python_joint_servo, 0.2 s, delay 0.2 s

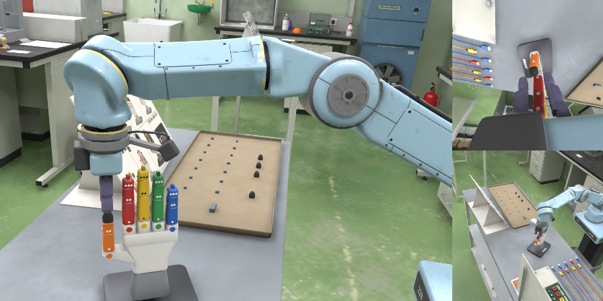R joints -12 56 7 39 -35 102 -44, 725 167 1101, -1 3 -100, 48 -88 -3, 24. Torso joints 583. Base. Camera 458 721 1430, 15 -92 -37, -98 -19 7
arm.servo_j([-0.201, 0.984, 0.115, 0.688, -0.618, 1.778, -0.776])
arm.gripper.move(0.024)
torso.move(0.583)
base.move(0.000, 0.000, 0.000)

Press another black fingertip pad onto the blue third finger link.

arm.servo_j([-0.157, 0.855, 0.102, 0.713, -0.667, 1.919, -0.941])
